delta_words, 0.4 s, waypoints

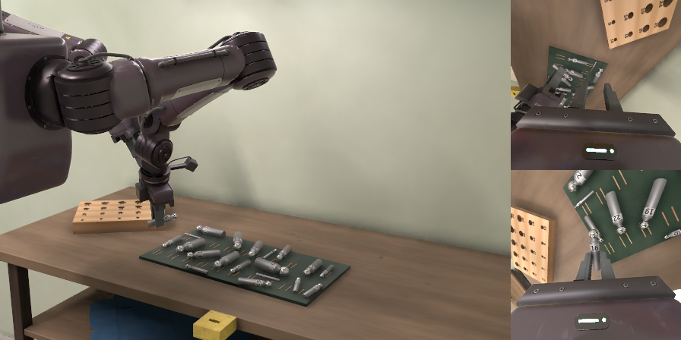R -229 491 1388, -4 93 37, 47 34 -81, 15. L -277 367 1492, 41 91 7, 21 -17 96, 29. Base. Camera 586, 0 25 97, 100 -2 0

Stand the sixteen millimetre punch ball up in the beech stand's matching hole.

R left 6 up 13 away 23 tipaway 10 ccw 24 tipright 6 close 15 L left 11 down 5 away 10 tipaway 7 cw 25 tipright 6 B500500500
